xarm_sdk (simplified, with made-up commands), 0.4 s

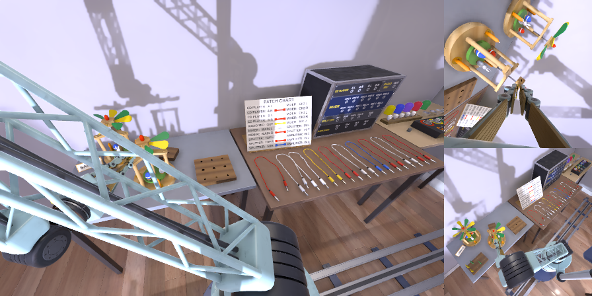R 636 -14 252, 48 -87 -11, 48 16 87, 10. Base. Camera 33 143 722, 48 -60 -64, -78 -62 0
arm.set_servo_cartesian([635.6, -14.4, 251.9, 97.1, 29.3, 32.5])
arm.set_gripper_position(49)
base.move(0.0, 0.0, 0.0)

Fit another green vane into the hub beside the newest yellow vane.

arm.set_servo_cartesian([620.7, 13.5, 255.3, 97.7, 28.9, 32.9])
arm.set_gripper_position(145)
base.move(-0.1, 0.1, 0.0)
